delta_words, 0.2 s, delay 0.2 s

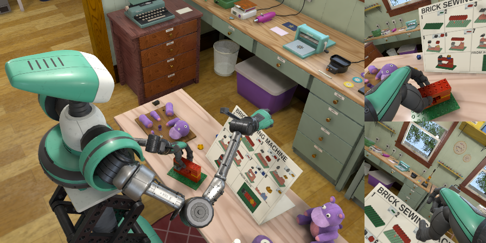R 303 960 978, 23 90 36, 69 -41 59, 28, tips 16 17 107, 16 77 108, 6 44 74, -10 40 66, -21 39 59. L 10 1159 954, 35 92 -18, -54 4 -84, 25, tips 14 -25 124, 24 -65 125, 5 -66 125, -10 -43 56, -22 -42 51. Base. Camera 1254, -1 69 72, 100 1 0

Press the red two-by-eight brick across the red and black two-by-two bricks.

R right 0 tipaway 0 open 1t499500500i500500500m500500500r500500500l500500500 L down 2 away 2 tipnear 1 close 14t505458481i497523491m500520491r500501500l500500500
